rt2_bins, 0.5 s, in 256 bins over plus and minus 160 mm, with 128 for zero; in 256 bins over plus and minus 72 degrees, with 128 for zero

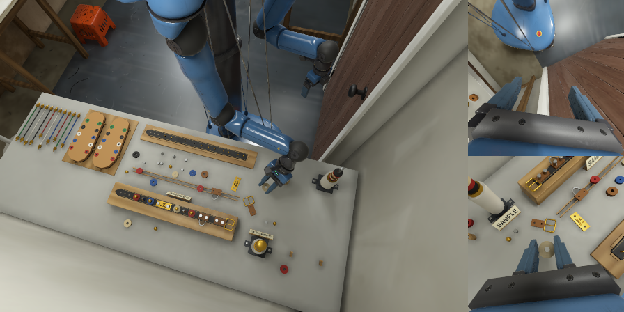R 452 -201 906, 2 -60 -80, -100 -4 0, 32. L 236 238 956, 0 0 -100, 0 100 0, 94. Base. Camera 607 -420 1953, -30 18 -94, 59 80 -4

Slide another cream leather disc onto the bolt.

0 174 202 175 129 128 164 191 128 128 128 128 128 128 0 128 128 128
